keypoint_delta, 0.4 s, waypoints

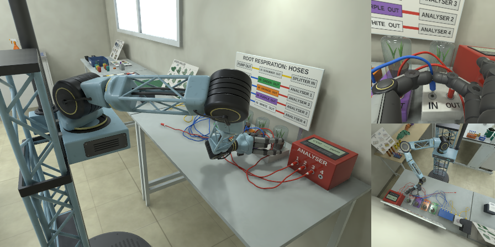R 388 563 1008, 91 4 41, 41 -7 -91, 0, tips 0 -14 158, 30 96 175, 0 9 161, -30 95 176. Base. Camera 659, 0 43 90, 100 0 0

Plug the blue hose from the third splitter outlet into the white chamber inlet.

R496507500t500506497i500500500m500490494r500500500 B500500500
